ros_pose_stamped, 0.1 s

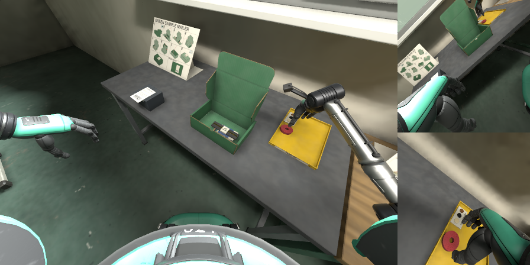R 532 -430 864, 0 0 -100, 75 -66 0, 64, tips 15 8 125, 21 87 125, 4 87 125, -12 88 121, -27 87 110. L 335 364 956, -1 0 -100, -71 71 1, 66, tips 15 -6 124, 21 -88 125, 4 -88 125, -13 -89 121, -27 -91 109. Base. Head 0 47. Camera 124 0 1306, 60 0 -80, 0 -100 0
right_pose: {position: {x: 0.5322, y: -0.4301, z: 0.8636}, orientation: {x: 0.912, y: 0.410, z: -0.002, w: 0.000}}
right_gripper: {position: 0.0639}
right_thumb: {thumb_x: 0.0150, thumb_y: 0.0080, thumb_z: 0.1245}
right_index: {index_x: 0.0211, index_y: 0.0866, index_z: 0.1254}
right_middle: {middle_x: 0.0041, middle_y: 0.0872, middle_z: 0.1250}
right_ring: {ring_x: -0.0123, ring_y: 0.0885, ring_z: 0.1213}
right_little: {little_x: -0.0272, little_y: 0.0874, little_z: 0.1097}
left_pose: {position: {x: 0.3346, y: 0.3638, z: 0.9557}, orientation: {x: 0.384, y: -0.923, z: -0.002, w: 0.003}}
left_gripper: {position: 0.0665}
left_thumb: {thumb_x: 0.0154, thumb_y: -0.0062, thumb_z: 0.1242}
left_index: {index_x: 0.0212, index_y: -0.0876, index_z: 0.1255}
left_middle: {middle_x: 0.0041, middle_y: -0.0878, middle_z: 0.1250}
left_ring: {ring_x: -0.0127, ring_y: -0.0885, ring_z: 0.1215}
left_little: {little_x: -0.0273, little_y: -0.0906, little_z: 0.1087}
base: {forward: 0.0000, left: 0.0000, turn_left: 0.000}
head: {pan: 0.000, tilt: 0.819}

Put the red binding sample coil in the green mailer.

right_pose: {position: {x: 0.5314, y: -0.4280, z: 0.8332}, orientation: {x: 0.914, y: 0.405, z: 0.000, w: -0.003}}
right_gripper: {position: 0.0664}
right_thumb: {thumb_x: 0.0150, thumb_y: 0.0060, thumb_z: 0.1245}
right_index: {index_x: 0.0211, index_y: 0.0871, index_z: 0.1253}
right_middle: {middle_x: 0.0041, middle_y: 0.0874, middle_z: 0.1250}
right_ring: {ring_x: -0.0123, ring_y: 0.0883, ring_z: 0.1213}
right_little: {little_x: -0.0280, little_y: 0.0907, little_z: 0.1082}
left_pose: {position: {x: 0.3347, y: 0.3638, z: 0.9556}, orientation: {x: 0.384, y: -0.923, z: -0.002, w: 0.003}}
left_gripper: {position: 0.0666}
left_thumb: {thumb_x: 0.0154, thumb_y: -0.0061, thumb_z: 0.1242}
left_index: {index_x: 0.0212, index_y: -0.0877, index_z: 0.1255}
left_middle: {middle_x: 0.0041, middle_y: -0.0880, middle_z: 0.1250}
left_ring: {ring_x: -0.0127, ring_y: -0.0887, ring_z: 0.1215}
base: {forward: 0.0000, left: -0.0002, turn_left: 0.000}
head: {pan: 0.000, tilt: 0.818}
